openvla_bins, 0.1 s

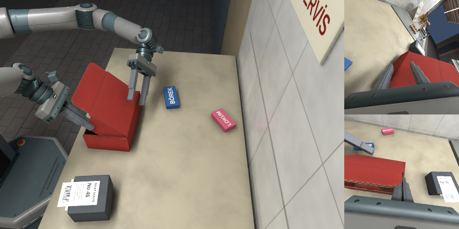R -280 37 873, 64 55 53, -8 74 -66, 2. L -137 -57 986, -14 97 -19, -52 -23 -82, 60. Base. Camera 815, 1 -66 -75

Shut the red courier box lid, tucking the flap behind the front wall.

128 128 128 128 128 128 9 126 130 129 128 128 128 119 128 128 128
